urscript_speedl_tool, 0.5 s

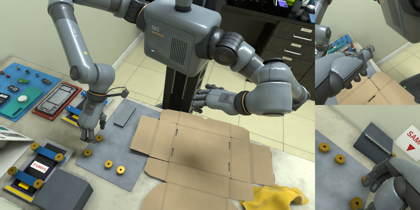R -187 638 384, 0 100 1, -42 2 -91, 42, tips 16 18 123, 26 76 125, 6 76 124, -13 40 66. L 211 513 412, 2 97 23, 88 9 -47, 0, tips 67 -95 79, 27 -81 105, 6 -85 111, -16 -79 106. Camera 1516, 4 77 64, 100 -5 0

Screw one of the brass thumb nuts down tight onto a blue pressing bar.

speedl(in_tool([0.002, -0.001, 0.068, -0.01, 0.00, -0.01]), a=5) # right
rq_move(185) # right
set_thumb([0.002, 0.026, -0.002]) # right
set_index([0.000, -0.018, -0.002]) # right
set_middle([0.000, -0.016, -0.002]) # right
set_ring([0.000, 0.000, 0.000]) # right
speedl(in_tool([0.000, 0.000, 0.000, 0.00, 0.00, 0.00]), a=5) # left
rq_move(255) # left
set_thumb([0.000, 0.000, 0.000]) # left
set_index([0.000, 0.000, 0.000]) # left
set_middle([0.000, 0.000, 0.000]) # left
set_ring([0.000, 0.000, 0.000]) # left
